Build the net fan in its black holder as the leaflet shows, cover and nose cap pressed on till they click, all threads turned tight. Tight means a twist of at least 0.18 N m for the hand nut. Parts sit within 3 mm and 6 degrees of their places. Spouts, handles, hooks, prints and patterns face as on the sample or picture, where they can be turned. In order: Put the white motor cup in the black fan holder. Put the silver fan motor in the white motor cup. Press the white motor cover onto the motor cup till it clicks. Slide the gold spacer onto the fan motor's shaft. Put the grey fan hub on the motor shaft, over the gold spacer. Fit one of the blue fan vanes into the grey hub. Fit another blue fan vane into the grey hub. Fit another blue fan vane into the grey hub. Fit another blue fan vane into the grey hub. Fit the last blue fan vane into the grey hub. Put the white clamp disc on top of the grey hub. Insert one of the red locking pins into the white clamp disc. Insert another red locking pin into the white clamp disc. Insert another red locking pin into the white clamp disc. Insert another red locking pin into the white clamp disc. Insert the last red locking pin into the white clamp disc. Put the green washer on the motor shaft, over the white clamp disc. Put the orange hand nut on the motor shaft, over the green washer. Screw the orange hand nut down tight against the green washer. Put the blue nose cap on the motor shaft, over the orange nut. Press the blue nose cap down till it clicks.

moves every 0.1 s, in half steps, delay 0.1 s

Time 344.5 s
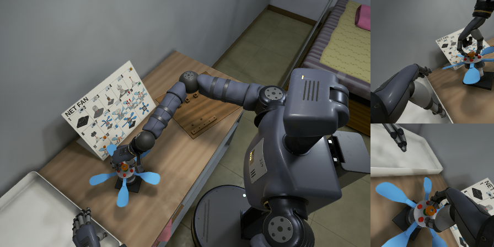C555 R445731359500600501401500486034t515523624i524571625m506571625r490541564l478540558e513670429 L426732302490582556560550438096t515512623i521394624m504394625r487393622l472396602e519700237

R496500502500424500500l501499501
R496498500498430501500
R497498499498432501500
R498500501498430501500
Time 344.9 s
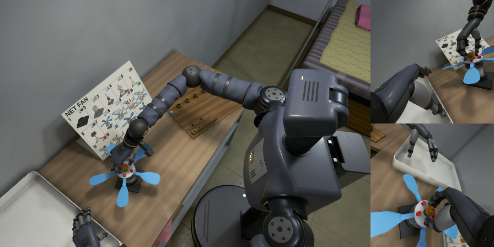C555 R445731359500600501420500439034t515523624i524571625m506571625r490541565l479539559e515668434 L426732302490582556560550438096t515512623i521394624m504394625r487393622l472396602e519700236

R498498501500428500500
R500500500500424500500e487550455
R500500500500412500500
R500504500500412500500
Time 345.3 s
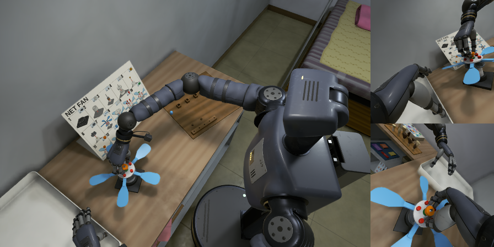C555 R445731359500600500467500406034t515523624i524571625m506571625r490541565l479539559e514675429 L426732302490582556560550437096t515512623i521394624m504394625r487393622l472396602e519700237

R499500498500444500500
R502500499500478500500
hold
R499498503501500502500
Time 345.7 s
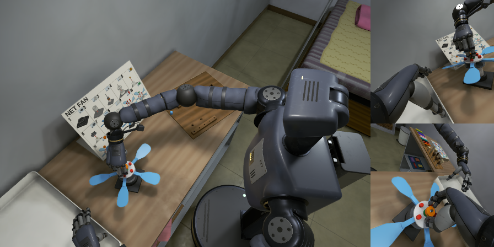C555 R445731359501600499508499400034t515523624i524571625m506571625r490541565l479539559e510677416 L426732301490582556560550438096t515512623i521394624m504394625r487393622l472396602e519700237

Rt500504500i500496500m501496500
Ri500495500
Rt501506499i499498499m500497499
Rt500501500i500498500m500497500
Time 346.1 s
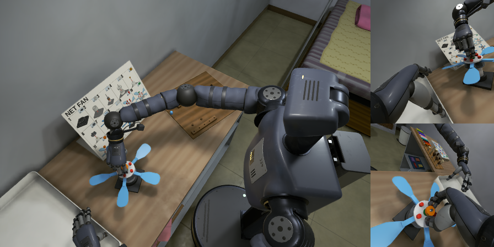C555 R445731359500600500509500400028t515525624i524568625m507568625r490541565l479539559e510677416 L426732302490582556560550438096t515512623i521394624m504394625r488393622l472396602e519700237

Rt500502501i500497501m500496501
Rt500497501i500498501
Ri500498500m500502500
R501500502t501509498i499496499m500496498
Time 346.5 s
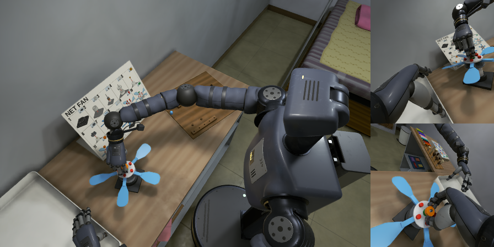C555 R445731359500600500508500400025t515526625i524566626m507566626r490541565l479539559e510677416 L426732302490582556560550438096t515512623i521394624m504394625r488393622l472396602e519700237

Rt502519495i499492497m499492496r500500497l500500498
Rt502521494i499491497m499490496
R500500500500502500500t501515496i499492498m500492498r500500497l501500497
R500502500500506500500i498491498m500492498r500500497
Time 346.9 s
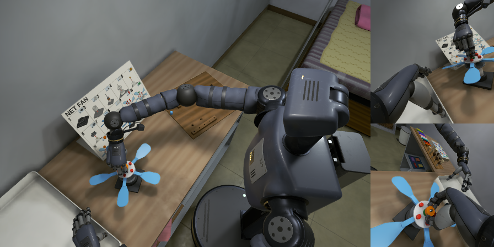C555 R445731359500600500509500400021t515529624i524565625m506565625r490541563l479539558e510677416 L426732302490582556560550438096t515512623i521394624m504394625r487393622l472396602e519700237

R500504500500518500500l501501498
R501508502500550500500t501515496m500492497r500500497l500500498
R501510502500578500500t502518495i499491497m500491496l500500498
R504508503500586500500t503520494i499490497m500490496r500501497l500500498e530488573
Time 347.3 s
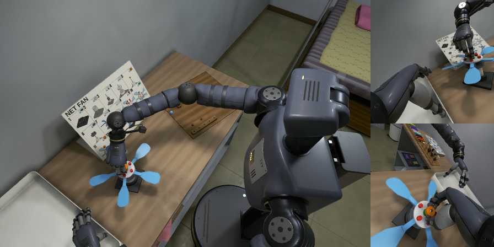C555 R444731359500600500498500400021t514528624i523564625m506564625r490541561l479540555e512678422 L426732302490582556560550438096t515512623i521394624m504394625r487393622l472396602e519700237

R503508501500582500500t503523492i498489496m499489495l500501498e518476551
R500508500500576500500m499489496r500501498l500501498e513480534
R500508500500576500500t504522493e508488519
R502508499499576498500r499501499l500501499
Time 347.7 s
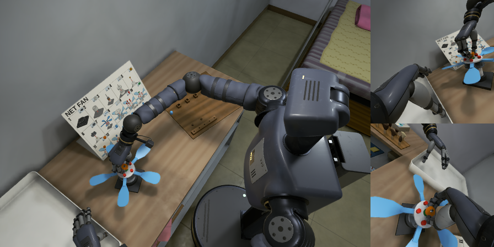C555 R445731359500600500442500418020t513529624i524564625m506564625r490541558l479540552e516674433 L427732302490582556560550438096t515512623i521394624m504394625r488393622l472396602e519700237

R501508502500576500500
R500508500500584500500
R499508498500592500500
R499508498502600499500e476512443
